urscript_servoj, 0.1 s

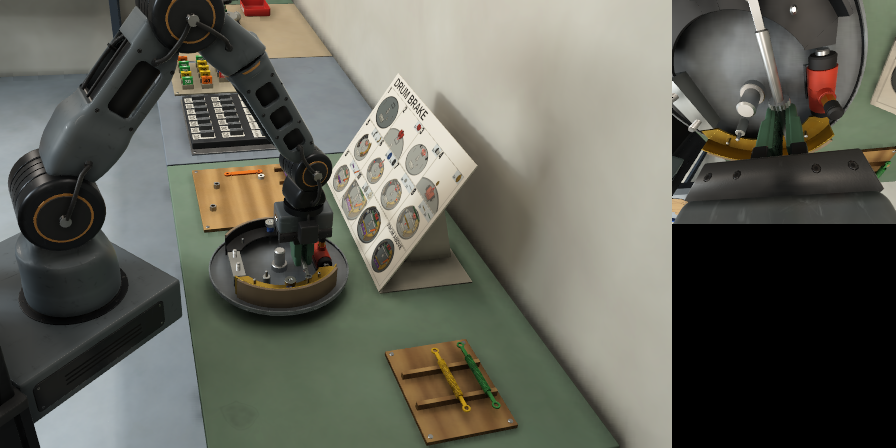R joints 27 31 119 0 30 -77, 408 -175 69, 0 0 -100, 78 -63 0, 9. Torso joints 587. Base. Camera -394 -749 807, 70 44 -56, 57 -82 7
servoj([0.4650, 0.5439, 2.0841, -0.0015, 0.5151, -1.3516])
rq_move(231)
set_torso([0.587])
set_base([0.000, 0.000, 0.0000])

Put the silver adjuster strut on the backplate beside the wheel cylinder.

servoj([0.4654, 0.5616, 2.0824, -0.0002, 0.4979, -1.3531])
rq_move(254)
set_base([0.000, 0.000, -0.0001])
